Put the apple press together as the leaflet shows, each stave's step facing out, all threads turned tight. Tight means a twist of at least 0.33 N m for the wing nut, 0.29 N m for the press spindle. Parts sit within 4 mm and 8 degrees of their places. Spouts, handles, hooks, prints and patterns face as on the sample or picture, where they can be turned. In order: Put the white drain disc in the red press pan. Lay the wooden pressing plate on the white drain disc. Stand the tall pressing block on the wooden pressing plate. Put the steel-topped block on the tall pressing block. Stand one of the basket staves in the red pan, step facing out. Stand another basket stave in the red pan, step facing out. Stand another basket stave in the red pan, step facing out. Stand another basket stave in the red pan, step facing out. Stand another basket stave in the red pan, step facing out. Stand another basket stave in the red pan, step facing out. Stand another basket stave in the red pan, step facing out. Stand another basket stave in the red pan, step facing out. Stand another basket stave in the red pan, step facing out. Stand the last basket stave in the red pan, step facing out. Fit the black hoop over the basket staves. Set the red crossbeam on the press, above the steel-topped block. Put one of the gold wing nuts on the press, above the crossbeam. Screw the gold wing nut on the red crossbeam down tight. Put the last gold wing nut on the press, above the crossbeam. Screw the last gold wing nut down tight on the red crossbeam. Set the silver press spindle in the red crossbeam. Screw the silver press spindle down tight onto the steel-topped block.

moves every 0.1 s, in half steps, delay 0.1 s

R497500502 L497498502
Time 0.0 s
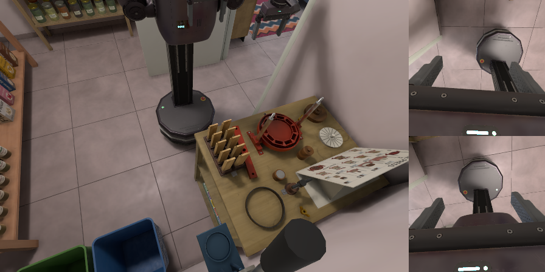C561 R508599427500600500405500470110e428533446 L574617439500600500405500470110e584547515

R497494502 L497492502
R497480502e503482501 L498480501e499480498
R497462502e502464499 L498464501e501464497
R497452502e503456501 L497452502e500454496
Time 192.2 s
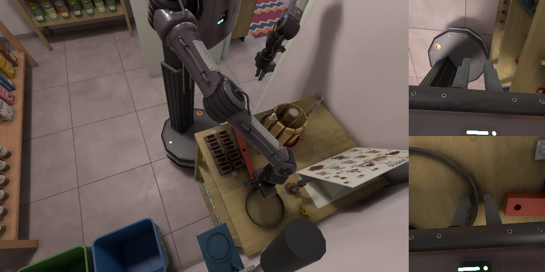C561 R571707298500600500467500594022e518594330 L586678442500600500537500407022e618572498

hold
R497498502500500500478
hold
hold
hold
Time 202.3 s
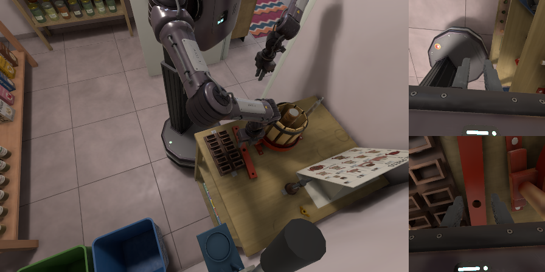C561 R561699349499600500597501522045e507588321 L586678442500600500537500407022e618572498

R498508504502500499500
R499508506
R498510504
R499510503
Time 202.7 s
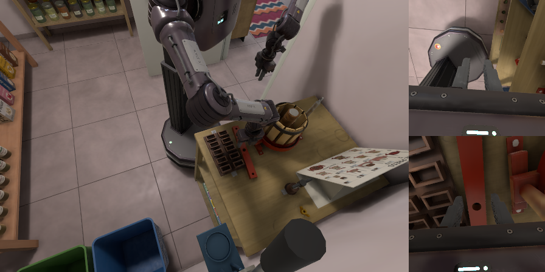C561 R561701350500600500597500522045e507589322 L586678442500600500537500407022e618572498

R498510501
R498510501
R498510501
R498510501
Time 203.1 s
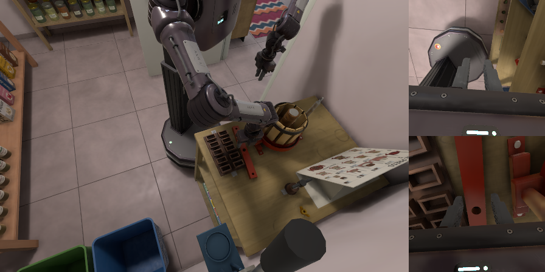C561 R561703350500600500597500522045e508590322 L586678442500600500537500407022e618572498

R498510501
R498510501
R498510501
R497510499
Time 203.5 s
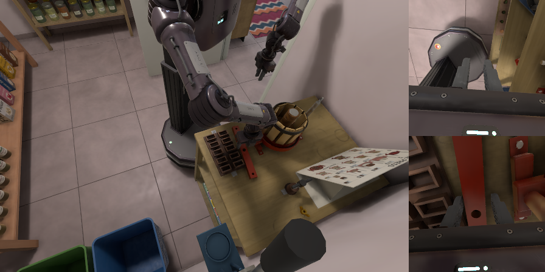C561 R561706350500600500597500522045e508592323 L586678442500600500537500407022e618572498

R497510499
R498510501
hold
hold
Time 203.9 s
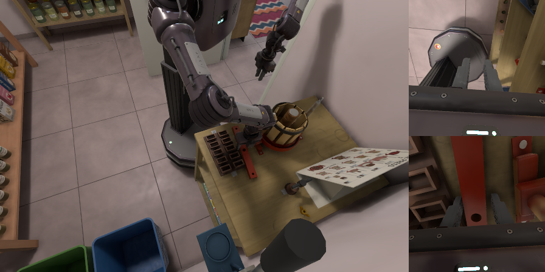C561 R561708350500600500597500523045e509593324 L586678442500600500537500407022e618572498

hold
R497498499499500498460
R497500499499500498460
R497500499500500500460
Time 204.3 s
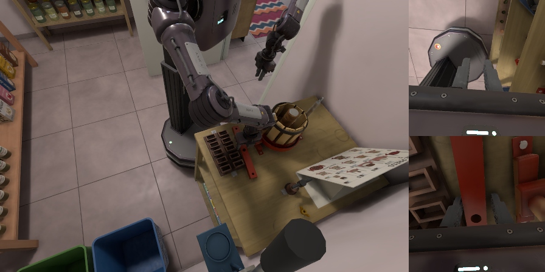C561 R561709350500600500597500523045e509593324 L586678442500600500537500407022e618572498

hold
R501498502502500499466
R501498502
hold
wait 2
